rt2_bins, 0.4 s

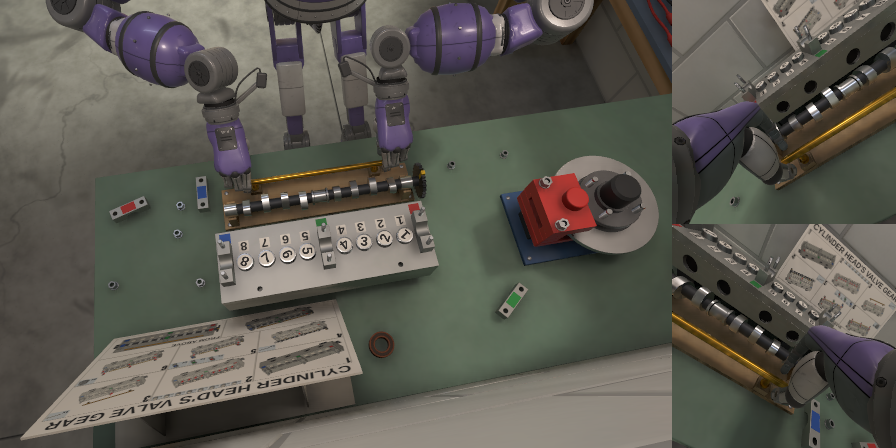R 411 -230 60, 8 0 -100, 100 0 8, 13, tips 15 27 125, 15 67 125, 6 44 74, -10 40 66. L 411 54 61, 8 1 -100, -100 0 -8, 13, tips 15 -27 124, 15 -67 125, 6 -44 74, -10 -41 66. Base. Camera 842 -148 868, -35 9 -93, 18 98 3

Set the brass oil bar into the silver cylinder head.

0 128 128 124 128 128 128 219 128 128 128 128 128 128 128 128 128 128 128 128 128 128 124 128 128 128 219 128 128 128 128 128 128 128 128 128 128 128 128 128 128 128
